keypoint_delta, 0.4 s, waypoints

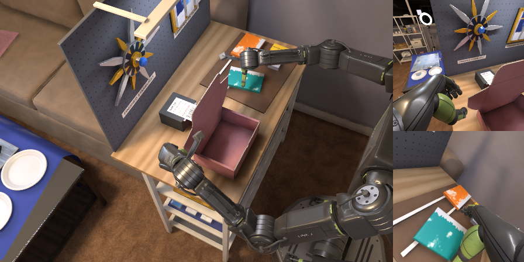R 142 1147 1031, -2 100 4, 27 -3 96, 96, tips 15 -22 118, 21 116 118, 4 117 119, -13 117 115, -28 114 96. L -113 1003 571, 24 84 49, 89 2 -46, 30, tips 15 -24 125, 21 -70 125, 4 -69 125, -12 -70 122, -27 -72 109. Base. Camera 1222, -5 84 54, 100 6 0

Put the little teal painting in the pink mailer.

R507532499500501502502499501t500512504i500495503m500496501r500498502l500498502 L500500500496500502504500498t500499500i500500500m500500500r500500500l500500500 B500500500
